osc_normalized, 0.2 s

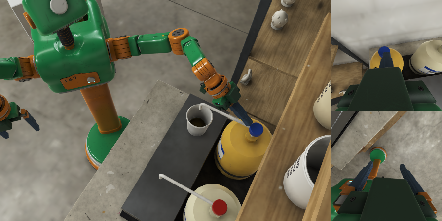R 338 -180 398, 0 0 -100, 0 -100 0, 80. L 481 500 367, 61 51 -61, 64 -77 0, 0. Camera 784 145 1252, -42 12 -90, 27 96 0

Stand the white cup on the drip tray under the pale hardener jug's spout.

[-0.009, -0.006, 0.002, 0.000, 0.000, 0.000, -1.00, -0.148, -0.242, -0.008, -0.025, 0.054, 0.033, 1.00]
